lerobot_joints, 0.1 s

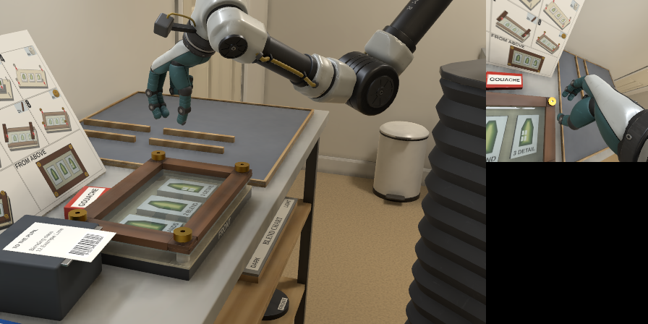R joints 33 9 84 -29 -103 64, 523 -391 144, 1 0 -100, 22 -98 0, 38, tips 15 21 125, 24 73 126, 6 73 126, -10 40 66, -21 39 60. Torso joints 389. Base. Camera 988 506 434, -53 -77 -35, -83 56 3
{"j1.pos": 33.4, "j2.pos": 8.6, "j3.pos": 83.5, "j4.pos": -28.7, "j5.pos": -102.6, "j6.pos": 63.8, "grip.pos": 39, "thumb_x.pos": 14.7, "thumb_y.pos": 20.6, "thumb_z.pos": 124.5, "index_x.pos": 24.2, "index_y.pos": 73.2, "index_z.pos": 125.5, "middle_x.pos": 6.1, "middle_y.pos": 73.5, "middle_z.pos": 125.7, "ring_x.pos": -10.0, "ring_y.pos": 40.1, "ring_z.pos": 66.1, "little_x.pos": -21.4, "little_y.pos": 38.9, "little_z.pos": 59.6, "t1.pos": 388.7, "forward.pos": 0.0, "left.pos": 0.0, "turn_left.pos": 0.0}

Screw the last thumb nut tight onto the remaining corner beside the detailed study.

{"j1.pos": 33.5, "j2.pos": 7.8, "j3.pos": 86.5, "j4.pos": -29.7, "j5.pos": -105.5, "j6.pos": 62.1, "grip.pos": 39, "thumb_x.pos": 14.5, "thumb_y.pos": 20.5, "thumb_z.pos": 124.1, "index_x.pos": 24.1, "index_y.pos": 73.6, "index_z.pos": 125.0, "middle_x.pos": 6.1, "middle_y.pos": 73.5, "middle_z.pos": 125.6, "ring_x.pos": -10.0, "ring_y.pos": 40.1, "ring_z.pos": 65.5, "little_x.pos": -20.8, "little_y.pos": 39.0, "little_z.pos": 59.1, "t1.pos": 388.7, "forward.pos": 0.0, "left.pos": 0.1, "turn_left.pos": 0.0}
